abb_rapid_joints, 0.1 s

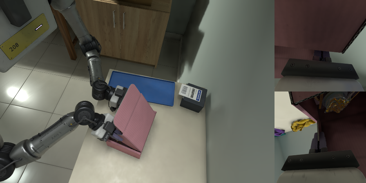R joints 27 28 -50 115 -3 -77 59, 535 -125 156, 80 2 -60, 1 100 5, 2. L joints 11 10 -48 102 -64 -59 77, 516 58 132, 99 13 -7, -13 99 -5, 2. Torso joints 417. Base. Camera 650 -309 856, -17 50 -85, 90 42 7
T_ROB_R: MoveAbsJ [27.4,27.9,-50.1,115.0,-3.1,-77.0,58.7], vmax, fine, tool0;
T_ROB_R: g_MoveTo 2.3;
T_ROB_L: MoveAbsJ [10.5,10.2,-47.7,101.5,-63.5,-58.7,77.5], vmax, fine, tool0;
T_ROB_L: g_MoveTo 2.5;
Set_torso [417.4];
Set_base [0.0,0.0,0.0];

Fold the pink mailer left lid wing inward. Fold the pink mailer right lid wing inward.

T_ROB_R: MoveAbsJ [27.0,27.9,-50.4,114.9,-4.3,-76.5,59.0], vmax, fine, tool0;
T_ROB_R: g_MoveTo 0.0;
T_ROB_L: MoveAbsJ [10.3,10.3,-47.9,100.9,-65.3,-58.3,79.2], vmax, fine, tool0;
T_ROB_L: g_MoveTo 0.2;
Set_base [-0.1,0.0,0.0];
